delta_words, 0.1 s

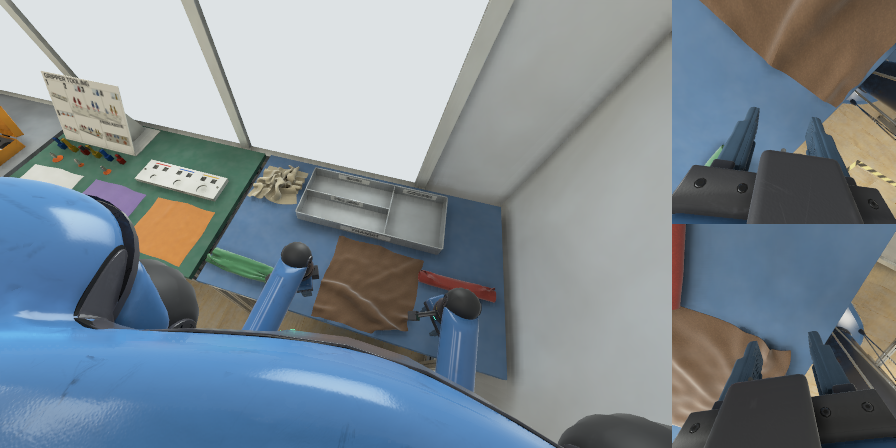R 285 814 139, 0 100 0, 27 1 -96, 54. L -96 814 256, 1 100 0, 14 0 -99, 54. Base. Camera 896, 0 86 51, 100 0 0

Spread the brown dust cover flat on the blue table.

R right 11 up 4 away 4 tipnear 1 ccw 6 L left 7 up 4 away 9 ccw 4 tipleft 1 B500500500
